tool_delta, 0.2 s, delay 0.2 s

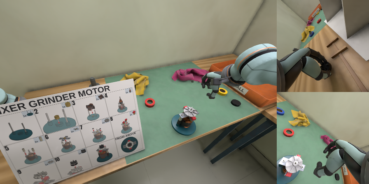R 269 306 330, 0 100 0, 3 0 100, 20, tips 14 17 90, 14 62 91, 5 37 62. L -426 485 324, 0 100 0, -85 0 -53, 25, tips 13 -19 104, 20 -57 105, 6 -57 105. Base. Camera 509, 1 68 73, 100 -2 0

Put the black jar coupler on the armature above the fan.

R500500500500500500499t500500500i500500500m500500500 L490468447500500481485t500493499i500503499m500503499 B500500500
